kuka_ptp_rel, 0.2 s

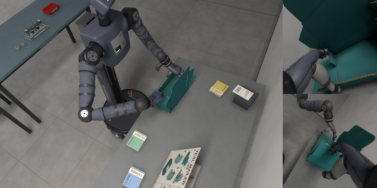R joints 43 56 -55 107 102 -51 -50, 463 -144 124, 5 25 -97, 18 95 25, 66, tips 15 7 125, 23 86 125, 6 89 125, -10 40 66, -21 39 60. L joints 12 20 -34 121 -4 -84 42, 483 121 68, 12 -1 -99, -99 -4 -12, 96, tips 15 17 120, 21 -111 121, 4 -111 122, -12 -111 119, -28 -109 99. Torso joints 748. Base. Camera 837 -760 1255, -36 45 -82, 86 51 -10

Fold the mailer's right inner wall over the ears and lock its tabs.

R: PTP_REL {A1 0.11, A2 -0.26, A3 -0.08, A4 0.10, A5 -0.38, A6 0.02, A7 0.45}
R: SET_middle({middle_x 1.0, middle_y -1.3, middle_z 0.0})
L: PTP_REL {A1 0.00, A2 0.02, A3 0.03, A4 -0.02, A5 0.05, A6 0.04, A7 -0.01}
